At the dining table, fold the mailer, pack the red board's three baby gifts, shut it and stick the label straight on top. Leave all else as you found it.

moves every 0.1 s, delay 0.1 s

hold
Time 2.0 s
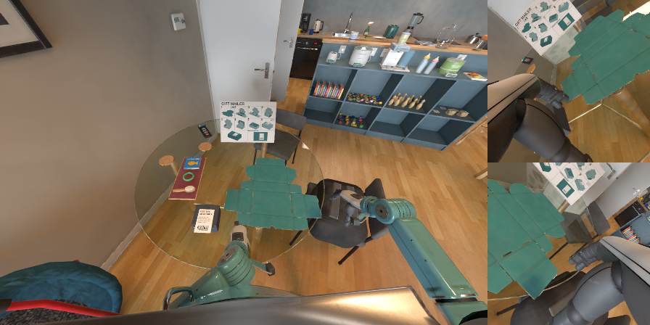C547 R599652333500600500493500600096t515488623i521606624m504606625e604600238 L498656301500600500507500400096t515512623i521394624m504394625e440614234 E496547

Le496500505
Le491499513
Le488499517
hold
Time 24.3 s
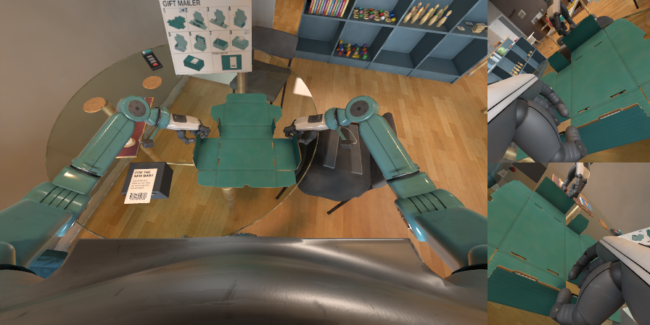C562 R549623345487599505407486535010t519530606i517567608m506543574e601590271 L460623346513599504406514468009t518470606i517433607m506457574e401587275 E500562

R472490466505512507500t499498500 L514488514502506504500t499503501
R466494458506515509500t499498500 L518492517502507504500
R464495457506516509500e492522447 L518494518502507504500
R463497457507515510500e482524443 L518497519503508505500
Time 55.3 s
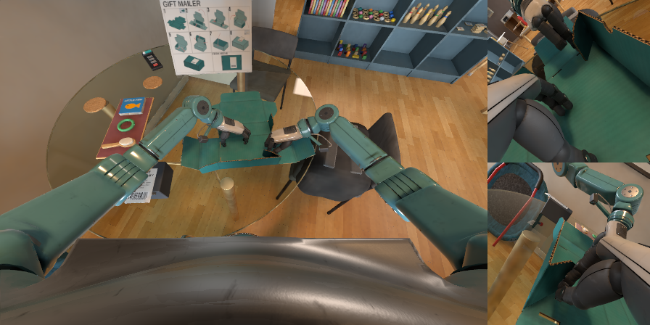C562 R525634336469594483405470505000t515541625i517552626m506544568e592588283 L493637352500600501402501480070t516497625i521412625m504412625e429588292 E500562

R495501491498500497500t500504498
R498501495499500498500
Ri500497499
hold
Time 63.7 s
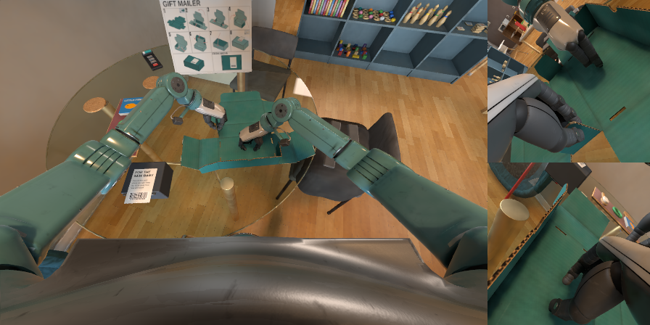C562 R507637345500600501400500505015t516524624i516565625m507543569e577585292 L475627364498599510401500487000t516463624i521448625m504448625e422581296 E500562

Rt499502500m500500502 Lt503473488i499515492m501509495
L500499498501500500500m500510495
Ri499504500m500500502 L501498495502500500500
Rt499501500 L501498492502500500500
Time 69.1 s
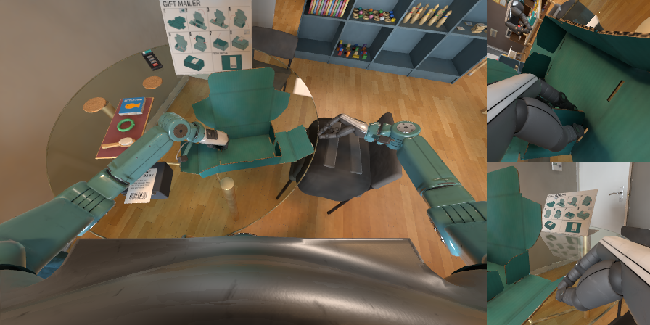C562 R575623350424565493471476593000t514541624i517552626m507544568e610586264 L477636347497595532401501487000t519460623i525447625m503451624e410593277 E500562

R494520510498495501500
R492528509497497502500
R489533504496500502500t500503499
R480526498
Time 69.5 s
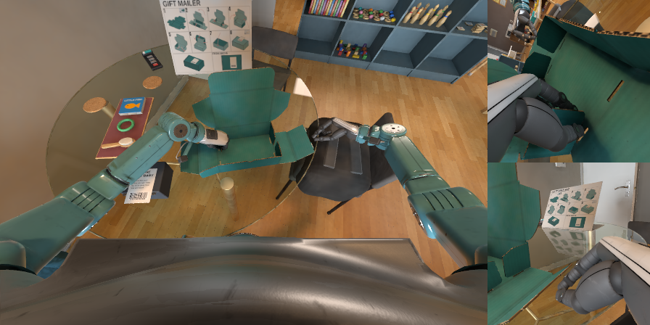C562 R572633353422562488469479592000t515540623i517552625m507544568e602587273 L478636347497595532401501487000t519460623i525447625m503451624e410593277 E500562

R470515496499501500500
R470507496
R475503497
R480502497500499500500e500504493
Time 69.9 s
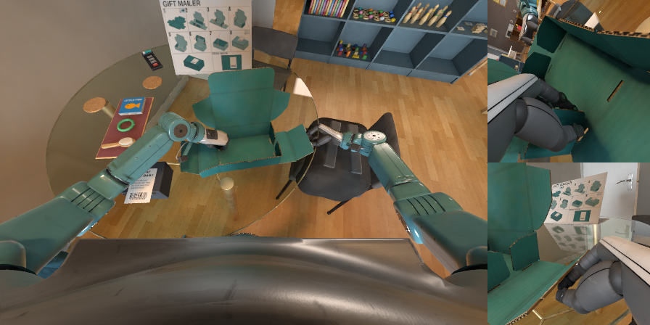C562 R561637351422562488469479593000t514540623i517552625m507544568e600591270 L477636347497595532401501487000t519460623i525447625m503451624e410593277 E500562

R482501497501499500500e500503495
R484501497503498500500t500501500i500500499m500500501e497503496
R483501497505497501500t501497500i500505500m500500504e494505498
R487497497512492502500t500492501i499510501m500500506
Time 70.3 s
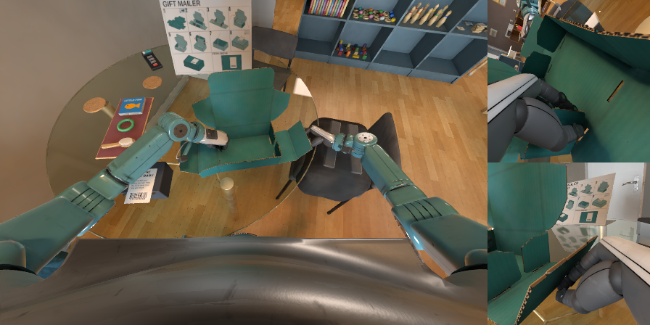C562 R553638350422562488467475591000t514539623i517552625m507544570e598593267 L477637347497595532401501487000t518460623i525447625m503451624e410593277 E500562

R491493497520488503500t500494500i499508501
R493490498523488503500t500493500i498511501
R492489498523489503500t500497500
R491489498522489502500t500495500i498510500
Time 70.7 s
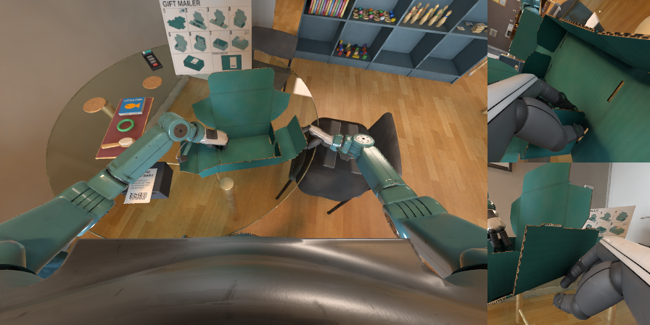C562 R551633348421562495455449573007t514532624i515562625m507544574e594595269 L477636347497595532401501487000t518460623i525447625m503451624e410593277 E500562

R491489499520490502500t501496501i499508500
R490490499519491501500t501495501i499509500
R490491499519491500500t500496500i499508500
R491492499518492500500t500496500i499508500
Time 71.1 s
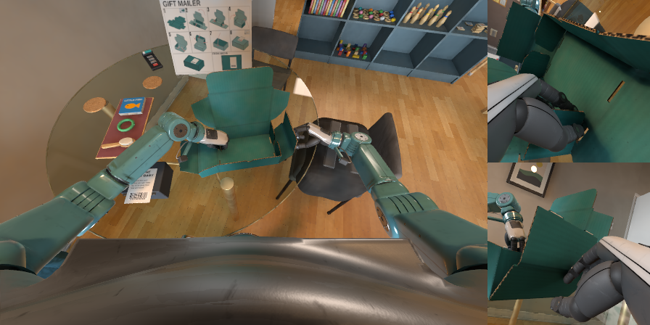C562 R547629348421561502447430549016t515526624i514571625m507544574e591595272 L477636347497595532401501487000t518460623i525447625m503451624e410593277 E500562

R490491500518492500500t500496500i500506500
R488487501518492500500t500496500i500506500
R486484501518492499500t500496500i501505500
R484485500518492499500
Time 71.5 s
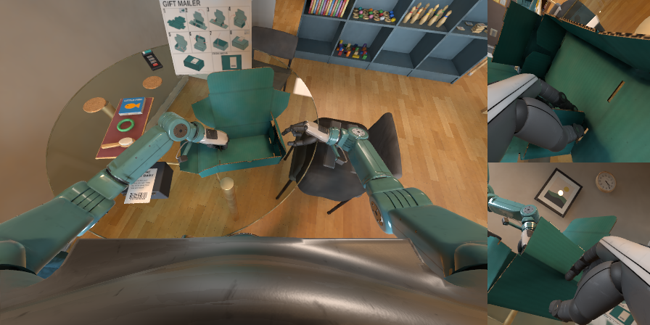C562 R542624348421560510443421522024t515522624i514577625m507544574e589595275 L477636347497595532401501487000t518460623i525447625m503451624e410593277 E500562

R482489501519491498500i501501500
R483492501518490497500i500499500
R486495501515490494500t501500500i500499500
R489498501510493486500i500496500e507494504
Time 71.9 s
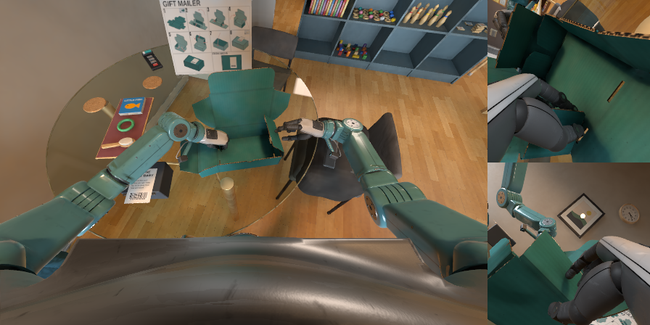C562 R535619348422561514438422493025t515520624i515577625m507544574e586593279 L477636347497595532401501487000t518460623i525447625m503451624e410593277 E500562

R490501500506497479500t500501500i500496500
R492504499504500475500i500496500
R492505499504500474500t500503500i501497500
R493506500504500476500t501512498i502489499m500500498
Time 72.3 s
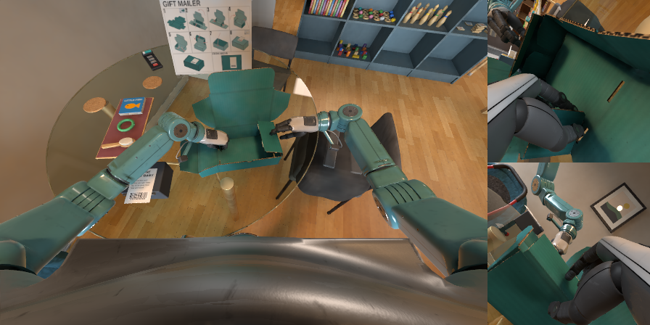C562 R532621348447583518415448486023t515522624i514575625m507544574e592591277 L477636347497595532401501487000t518460623i525447625m503451624e410593277 E500562

R495506501503500479500t501517496i502483497m500500497
R497507501502500483500t502522493i503476493m500500497
R498508500502500487500t501513496i502485496m500500497
R498507500501500490500t501508499i501492499m500500497
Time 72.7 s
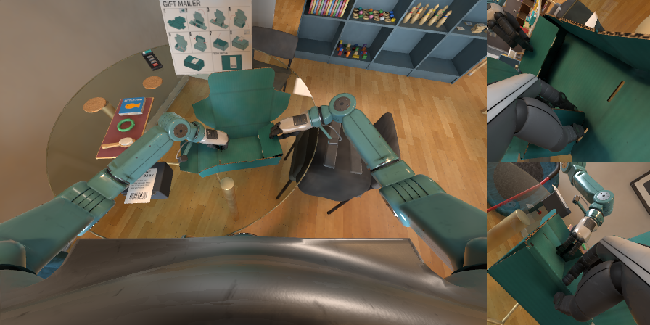C562 R532624348470593522405472485002t515536621i516561623m507544571e594589279 L477636347497595532401501487000t518460623i525447625m503451624e410593277 E500562

R499507500501500493500i501494499m500500497
R501508501500500498500t502507499i501491498m500500497
R502508501499500502500t502509498i502489497
R503508501t502510497i502487496m500500498
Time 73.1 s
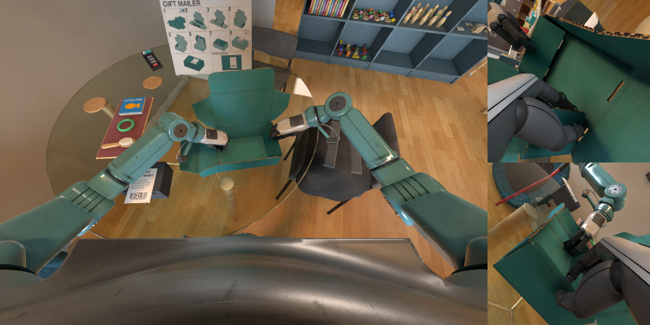C562 R532625348474594523404477485000t515539622i516562624m507544567e594589279 L477636347497595532401501487000t518460623i525447625m503451624e410593277 E500562

R503508501499500501500t502510497i502485495
Rt502510497i502484495
R502508501499500500500t502511496i502483494m500500499
Ri503481493
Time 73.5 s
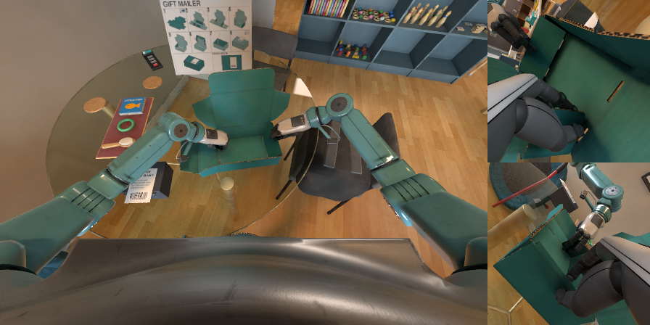C562 R532625348472593523404475485000t515540621i515562624m507544565e594589279 L477636347497595532401501487000t518460623i525447625m503451624e410593277 E500562

Rt503512495
R501508501
R497509500499501497500m500501498
R493511499500501495500t503513495i504479492
R494512499500501492500t504516493i504478491
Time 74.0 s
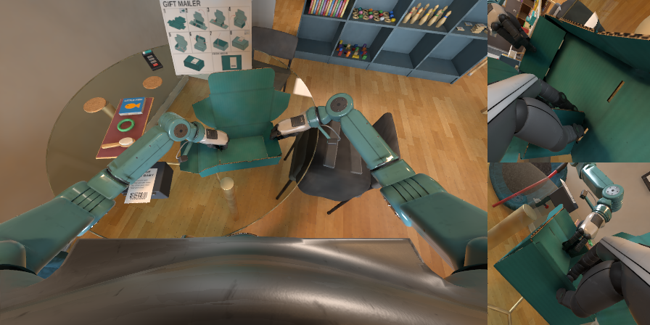C562 R532625348474594523404477486000t515539622i516561624m507545564e594589279 L477636347497595532401501487000t518460623i525447625m503451624e410593277 E500562

R496514499500500489500t503519492
R498516499500499489500
R499517500500500490500
R500517500499500492500
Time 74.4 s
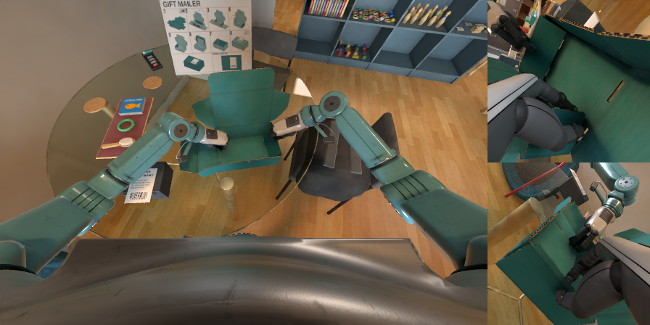C562 R531625348487596526402490486000t515538622i516559623m507545563e594587282 L477637348497595532401501487000t518460623i525447625m503451624e410593277 E500562

R501518500
R501518500498499497500
R501517500
R501515500
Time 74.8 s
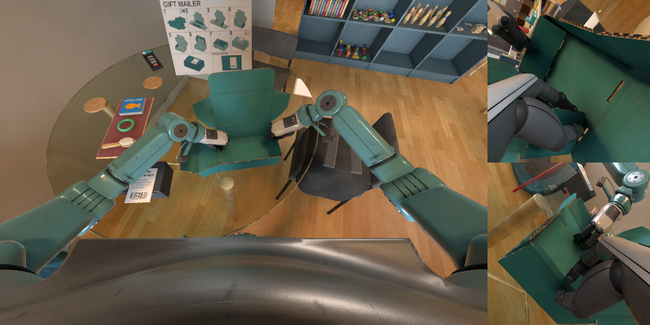C562 R531625348492596527401495486000t515538622i516559623m507545563e594587282 L477637348497595532401501487000t518460623i525447625m503451624e410593277 E500562

R501514500
R501513500
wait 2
R501513500499500499500
hold
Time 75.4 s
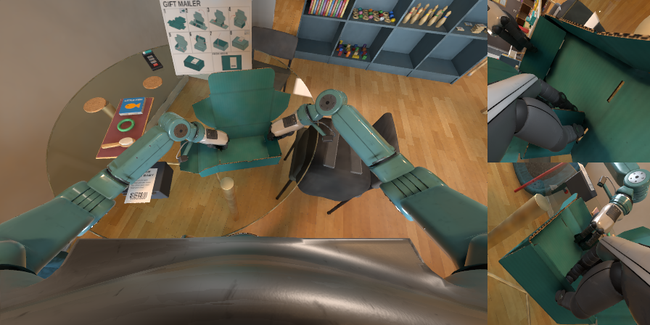C562 R531625348492596527401496486000t515538622i516559623m507545563e594587282 L477636348497595532401501487000t518460623i525447625m503451624e410593277 E500562

hold
R502519500
R502525500
R502529500
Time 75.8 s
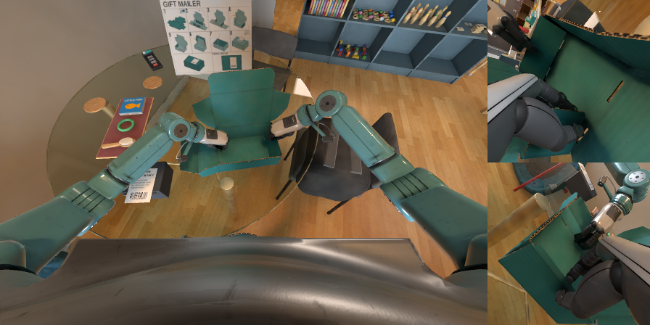C562 R531626348491596527401495486000t515538622i516559622m507545563e594587282 L477637348497595532401501487000t518460623i525447625m503451624e410593277 E500562

R502530499
R501523499
R501516499t504517494i503485495
Rt503511497i501491498
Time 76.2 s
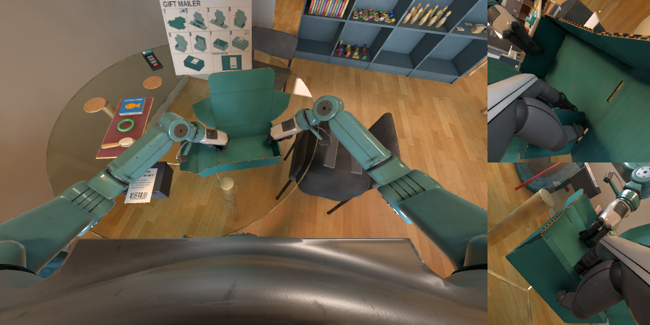C562 R532630348492596527401496486000t514538622i517557622m507546562e593588281 L477636348497595532401501487000t518460623i525447625m503451624e410593277 E500562

R501515499t502507498i500495499
R500510499t501503499i500498499
R499505499t500502499i500499499m500500501
R498499499t500501499i500500499
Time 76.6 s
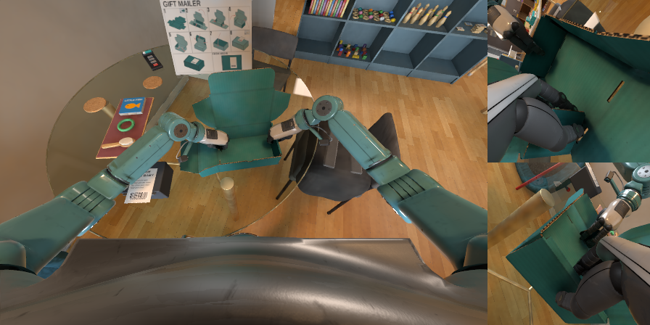C562 R531630348493596526401497486001t513536622i516559623m507546562e593588281 L477636347497595532401501487000t518460623i525447625m503451624e410593277 E500562

R498495499t500500499i500500499
R498495500
Rt503499501i500504502m499498512
R500499501t503507499i501496500m499498509
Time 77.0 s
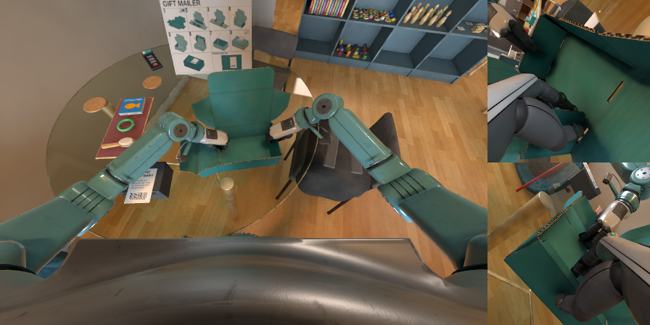C562 R531628347493596526401497486006t514533623i516563624m507545565e593588281 L477636347497595532401501487000t518460623i525447625m503451624e410593277 E500562

R502500501t502510498i501492498m500499503
R503501501m500500497
R502501501i501491498
Rm500500497
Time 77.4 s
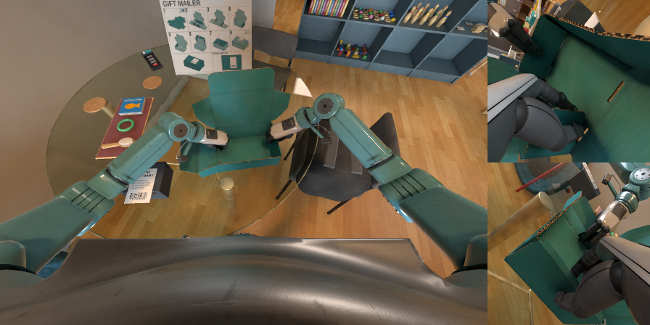C562 R532628347493596526401496486001t515537622i516562624m506544568e594587281 L477636347497595532401501487000t518460623i525447625m503451624e410593277 E500562

Rt501509497i502488496m500500497
Rt501512496i502486495m500500497
R501501501t501514495i502483493m500500497
Rt502516494i503481492m500501498
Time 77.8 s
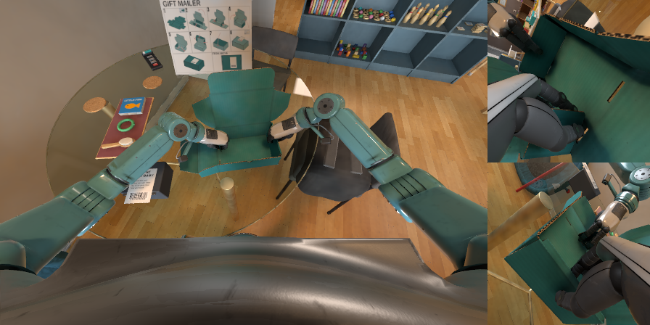C562 R532628347493596526401496486000t514538622i516561624m506544564e594587281 L477636347497595532401501487000t518460623i525447625m503451624e410593277 E500562

R501500501t502518493i504479491
Rt502519492i504478490m500501499
Rt502520492i504476490
hold
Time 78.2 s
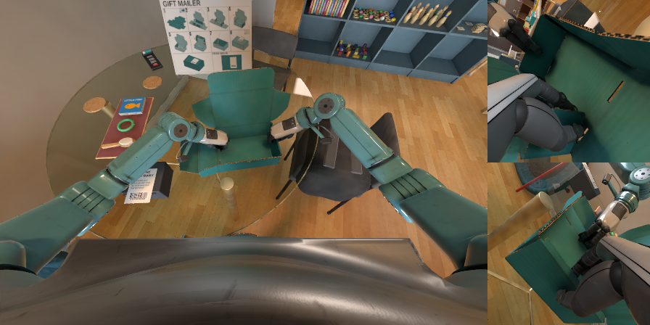C562 R532628347493596526401496486000t514539622i517560624m506545563e594587281 L477636347497595532401501487000t518460623i525447625m503451624e410593277 E500562

hold
hold
R500507500
R500513500
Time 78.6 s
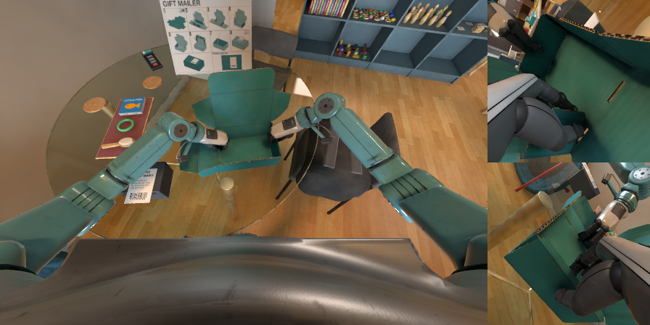C562 R532628348493596526401496486000t516540622i519560625m506545563e594588281 L477636347497595532401501487000t518460623i525447625m503451624e410593277 E500562

R500516500
R500518500
R500517499t503521491i500480491
Rt502516493i500485493
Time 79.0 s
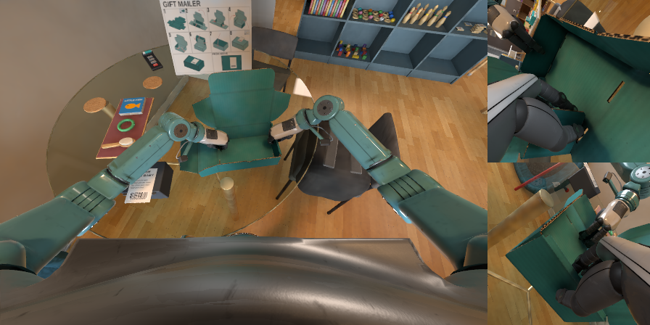C562 R532630348492596527401496486000t515540622i520557623m506545562e593588281 L477637348497595532401501487000t518460623i525447625m503451624e410593277 E500562

Rt501506498i500495498 L498510501
Rt500499500i500501500
R499510499t500499500i500502501
R498504498t500501500i500501501
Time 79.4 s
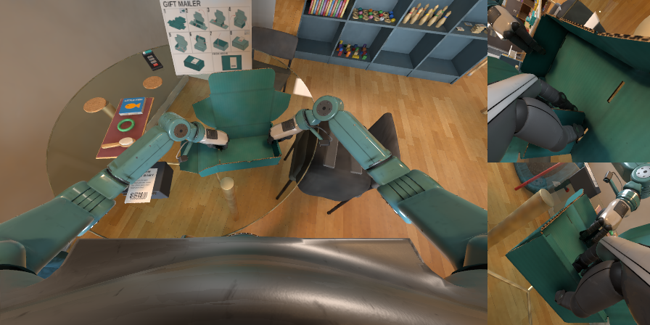C562 R532630348492596526401496486001t515537623i520559624m506546560e593588281 L477636347497595532401501487000t518460623i525447625m503451624e410593277 E500562

R497499498t500501499i500501500
R498494499t500500499i500501499
R498494500t501501499m500500501
Rt502501500i497501500m500499512
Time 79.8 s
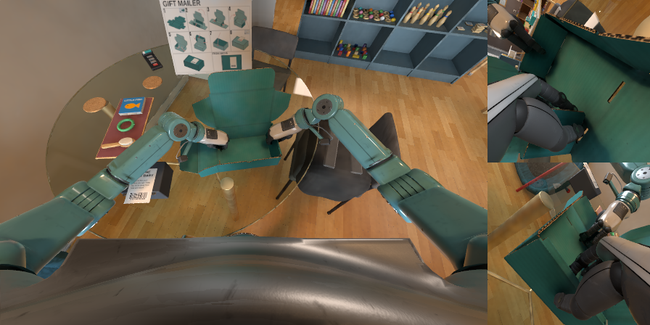C562 R531628347493596526401497486006t514534623i519563624m506545563e593588281 L477636347497595532401501487000t518460623i525447625m503451624e410593277 E500562

R500500501t501508499i497494499m500499509
R501500501t501511497i498490497m500500502
R503501502t501511497i500490497m500500497
Rt501510497m500500497
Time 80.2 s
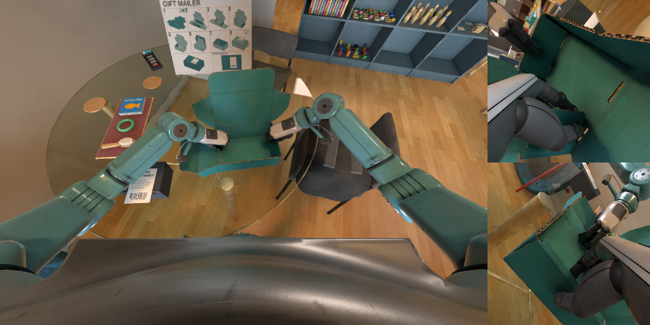C562 R531628347493596526401496486001t515537623i516561624m507544569e593587281 L477636347497595532401501487000t518460623i525447625m503451624e410593277 E500562

R502501501i501492498m500500497
R501500501t500507498m500500497
Rt500508498i502490497m500500497
Rt500511496i502487495m500500497
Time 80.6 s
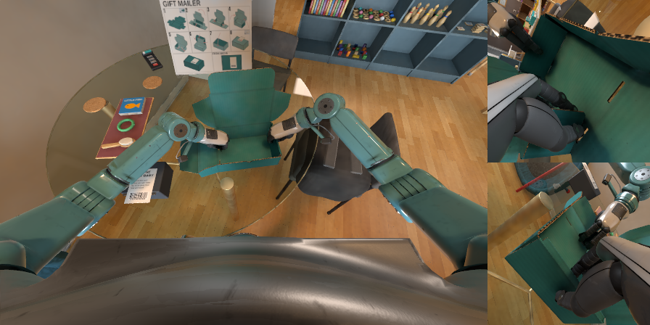C562 R532628347493596526401496486000t514538623i516561624m507544565e594587281 L477636347497595532401501487000t518460623i525447625m503451624e410593277 E500562

Rt501513495i503484494m500501498
Rt501516494i503482493
Rt501514495i503484494m500501499
Rt500515494i502483493
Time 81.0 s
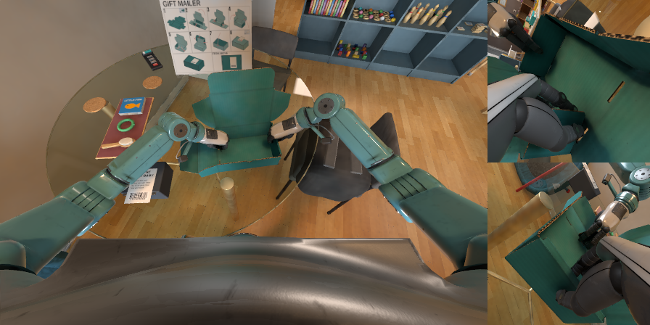C562 R532628347493596526401496486000t514539623i517560624m507545563e594587281 L477636347497595532401501487000t518460623i525447625m503451624e410593277 E500562

R500501501t500513495i502484494 Lt500481492i495513494m501505497
R500505501t500516493i502482492 Lt500494498i498504499m501502499
R500509501t500509497i502488496 Lt500501500i501500500m500499500
R500511500t499505498i502492497 Lt501501500i502499500
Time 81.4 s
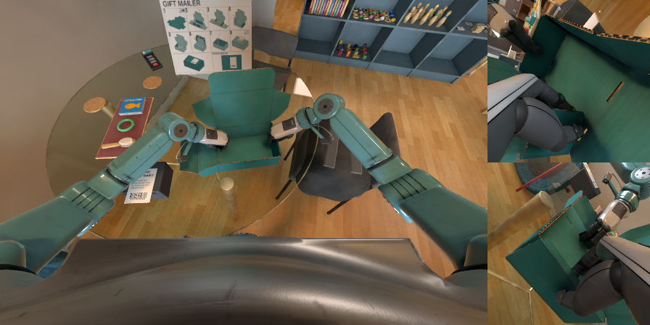C562 R532629348493596526401496486000t513539622i516560624m507545563e593588281 L477637347497595532401501487000t518462623i523447625m504450624e410593277 E500562

R500515500t500507497i502490496 Lt500501500i501497500m499498500
R500516500t500511496i502487496 Lt500501499i502496500m500497500
R501517500t505514495i502489497 Lt499504500i502493501m500493500
Lt498506501i500491502m500491501
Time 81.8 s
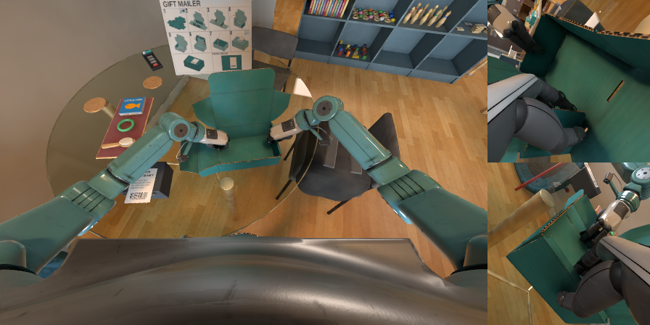C562 R532630348492596527401496486000t512538622i517556623m507546561e593588281 L477637348497595532401501487002t519464623i524446623m503447624e410593277 E500562

R501517499t504514495 Lt497505501i499490502m500493501
R501518499t504513496i501493497 Lt497503501i498489503m501496501
R500518499t503511497i500495498 Lt498503501i498488503
Rt503509497i500497499 Li498487504
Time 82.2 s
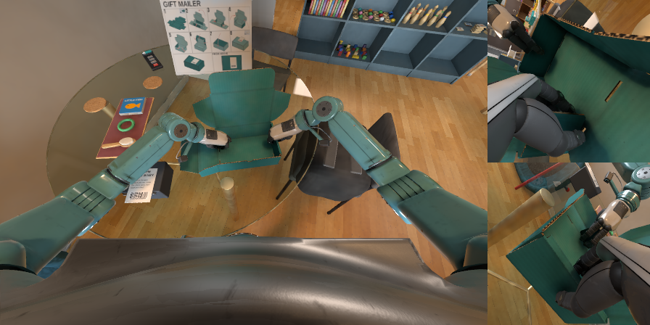C562 R531630348492596527401496486000t513537623i517556623m507546560e593588281 L477637347497595531401501487011t515467624i521444623m504439625e410593277 E500562

Rt502507498i500498499 Lt499504501i498487504
R501518499t500503499i500499500m500500501 Li499486504
R500518499t500501500i500501500
R500518499 Li499486503
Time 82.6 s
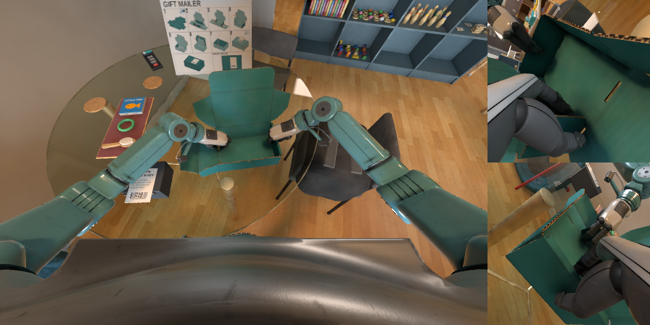C562 R531631348492596527401496486002t513534624i517556623m507546559e593588281 L477637347497595531401501487015t514470625i520441624m504439625e410593277 E500562

R501518499t500503499m500500502 Lt501499500i499486503
Rm500500502 Lt501498500i500485503
Rt501503499i500500501m500500504 Lt501497499
Rt501504499 Li501486503
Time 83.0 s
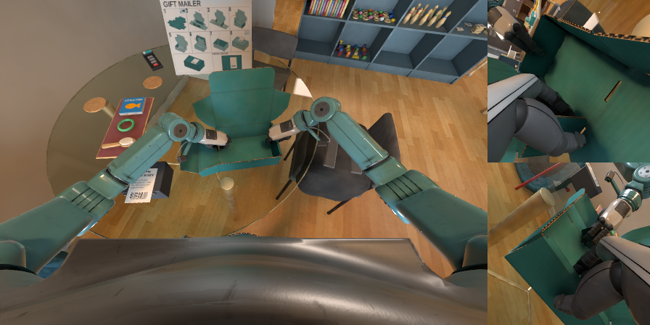C562 R531631348492596527401496486005t513532624i517557623m507545557e593589281 L477637347497595531401501487015t515469625i519439625m504439625e410593277 E500562

Rt501505499m500501506 Li501486503
Ri500499499 Li502486503
Rt501506498i500498499m500501507 Li502492502
R503516499i500499499m500501507 Lt500498500i501498501m500501500
R503512499m500501508 Lt501495499i501502500m500502499
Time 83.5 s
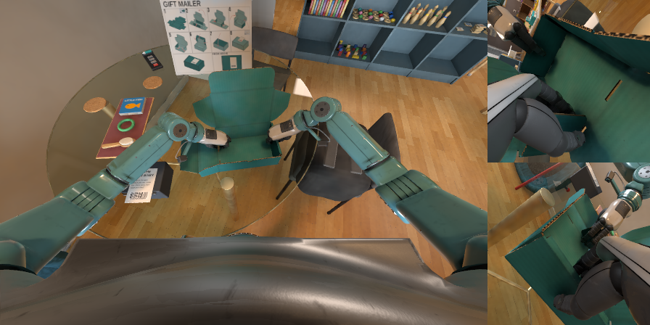C562 R531631348492596527401496486004t513532624i517557623m507545558e593589281 L477637348497595532401501487013t515468624i520439625m504439625e410593277 E500562

R502507499m500501508
R501504499498501497500i501498500
R500502499499501496500t502503500i499503501m500499517 Lt500499500
R500501499t503511497i501492498m500498511 Lt500501501i500498501m500499501
